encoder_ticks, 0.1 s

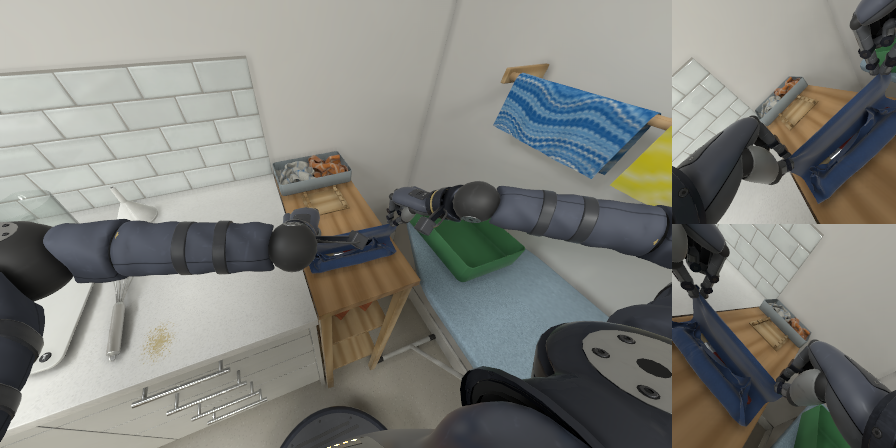R joints 63 89 -75 128 49 -36 43, 484 -315 1008, 25 7 -96, 92 28 26, 0, tips 15 41 125, 17 52 126, 6 45 63, -10 43 56, -22 42 51. L joints 89 10 -100 111 32 -81 94, 494 -103 1009, 25 -8 -97, -92 28 -26, 0, tips 16 -40 124, 17 -53 126, 7 -45 63, -10 -43 56, -22 -42 51. Torso joints 729. Base. Head -20 46. Camera 126 -28 1442, 66 -24 -72, -34 -94 0
2763,3057,1194,3509,2601,1643,2536,0,15,41,125,17,52,126,6,45,63,-10,43,56,-22,42,51,3056,2157,916,3314,2417,1132,3116,0,16,-40,124,17,-53,126,7,-45,63,-10,-43,56,-22,-42,51,729,0,0,2048,1820,2568

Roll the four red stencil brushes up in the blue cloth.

2742,3097,1170,3545,2513,1691,2610,0,20,76,105,24,16,104,6,45,63,-10,43,56,-21,41,51,3045,2150,901,3352,2375,1091,3150,0,20,-74,106,24,-16,104,7,-44,63,-10,-44,56,-21,-41,52,727,0,0,2048,1820,2568
